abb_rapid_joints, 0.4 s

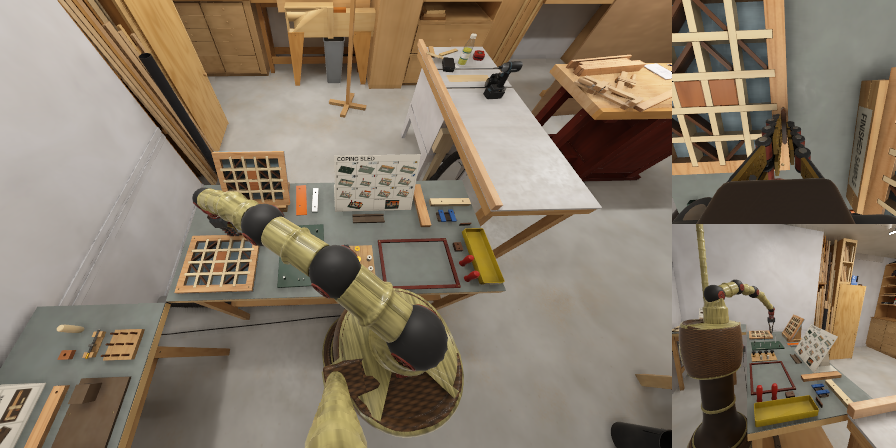R joints -42 73 13 36 -1 58 -37, 644 555 925, 1 0 -100, 98 -18 1, 7. Torso joints 416. Base. Camera 47 187 1890, 48 -11 -87, -22 -98 1
MoveAbsJ [-42.2,72.9,12.8,35.6,-0.6,57.7,-36.9], vmax, fine, tool0;
g_MoveTo 7.3;
Set_torso [416.3];
Set_base [0.0,0.0,0.0];

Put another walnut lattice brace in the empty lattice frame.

MoveAbsJ [-42.9,70.2,13.5,37.8,-0.3,58.2,-22.4], vmax, fine, tool0;
g_MoveTo 0.3;
Set_base [-0.1,-0.1,0.0];
